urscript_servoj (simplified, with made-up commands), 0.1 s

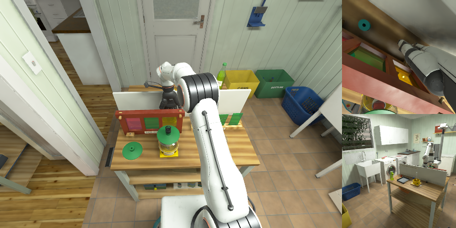R joints -13 50 70 -31 96 -10, 580 150 122, -82 -1 -56, 56 -15 -81, 43, tips 79 147 105, 38 203 137, 6 219 143, -25 206 138, -56 174 121. Torso joints 526. Base. Camera 21 154 827, 67 -3 -74, -4 -100 0
servoj([-0.2284, 0.8673, 1.2181, -0.5347, 1.6755, -0.1732])
rq_move(175)
set_thumb([0.079, 0.147, 0.105])
set_index([0.038, 0.203, 0.137])
set_middle([0.006, 0.219, 0.143])
set_ring([-0.025, 0.206, 0.138])
set_little([-0.056, 0.174, 0.121])
set_torso([0.526])
set_base([0.000, 0.000, 0.0000])

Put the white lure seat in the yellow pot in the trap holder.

servoj([-0.2059, 0.8693, 1.2254, -0.5357, 1.6798, -0.1529])
set_middle([0.004, 0.221, 0.141])
set_little([-0.056, 0.175, 0.120])
